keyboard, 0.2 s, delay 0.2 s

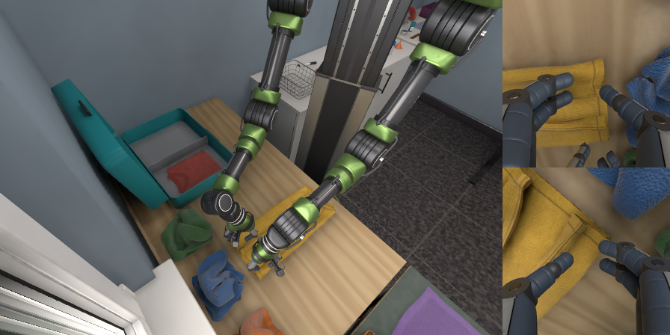R -9 878 403, -1 100 1, -100 -1 9, 28, tips 0 -23 146, 12 22 147, -12 22 147. L 70 876 307, 1 100 0, -89 1 -45, 29, tips 0 24 145, 12 -22 147, -12 -22 147. Base. Camera 942, 3 77 64, 100 -3 0

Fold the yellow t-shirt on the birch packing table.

R> d2 f13 q2 j1 L> a1 f13 w1
